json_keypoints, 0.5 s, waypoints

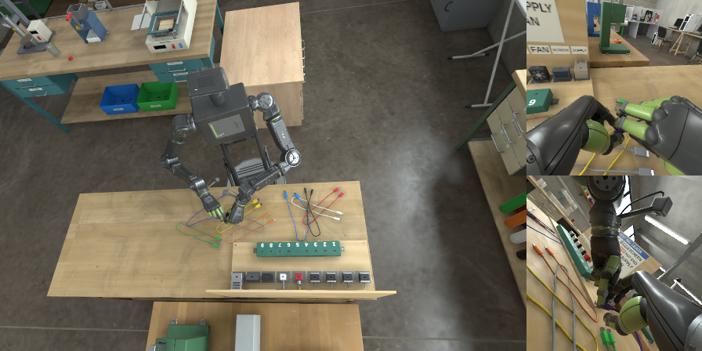R 473 -170 92, 67 9 -74, 64 45 63, 24, tips 15 27 125, 24 66 126, 6 66 125, -10 40 66, -22 39 60. L 484 -149 79, -20 -63 -75, -97 22 7, 0, tips 17 -35 125, 18 -56 125, 6 -45 62, -10 -43 56, -22 -42 51. Base. Camera 1019 145 1492, -46 -3 -89, 23 96 -15
{"right": {"points": [393.2, -180.7, 180.8, 459.3, -179.4, 78.3, 487.3, -159.7, 106.0], "thumb": [14.8, 27.2, 124.5], "index": [23.7, 66.2, 125.9], "middle": [6.3, 66.3, 125.4], "ring": [-9.7, 40.2, 66.0], "little": [-21.7, 39.1, 59.6]}, "left": {"points": [508.0, -73.8, 169.3, 474.5, -146.9, 79.6, 494.1, -151.3, 78.1], "thumb": [16.8, -35.0, 124.6], "index": [17.6, -55.6, 125.2], "middle": [6.4, -44.7, 62.4], "ring": [-9.9, -43.1, 56.1], "little": [-22.0, -42.2, 50.9]}, "base": [0.0, 0.0, 0.000]}

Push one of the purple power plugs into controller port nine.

{"right": {"points": [393.7, -180.0, 179.6, 463.7, -175.9, 80.8, 484.2, -161.5, 101.2], "thumb": [14.8, 33.2, 124.5], "index": [23.7, 59.2, 125.9], "middle": [6.3, 61.3, 125.4], "ring": [-9.7, 40.3, 65.3], "little": [-21.6, 39.1, 59.7]}, "left": {"points": [508.0, -73.6, 169.2, 474.5, -146.7, 79.6, 494.0, -151.1, 78.1], "thumb": [18.6, -49.3, 119.8], "index": [19.0, -42.2, 119.8], "middle": [6.3, -44.7, 62.2], "ring": [-10.1, -42.5, 56.1], "little": [-21.4, -41.4, 51.4]}, "base": [-0.1, -0.1, 0.000]}
